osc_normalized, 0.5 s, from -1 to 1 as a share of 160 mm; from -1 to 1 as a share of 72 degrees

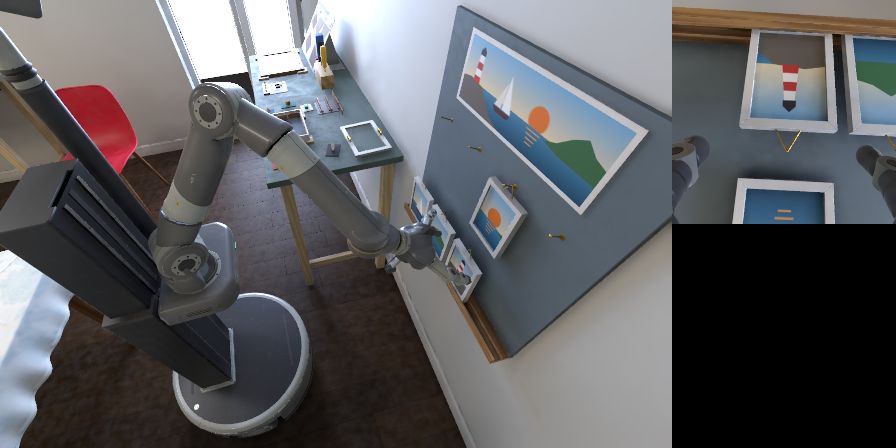R 738 -192 947, 81 -3 -59, 4 100 0, 131, tips 0 -78 176, 30 124 157, 0 76 178, -30 124 157. Base. Camera 365 -574 1631, 13 64 -76, 96 -27 -6

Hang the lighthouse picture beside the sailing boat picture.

[0.133, -0.001, -0.046, 0.000, 0.000, 0.000, -0.72, 0.000, 0.000, 0.000, 0.000, 0.000, 0.000, 0.000, 0.000, 0.000, 0.000, 0.000, 0.000, 0.000, 0.000, 0.000]
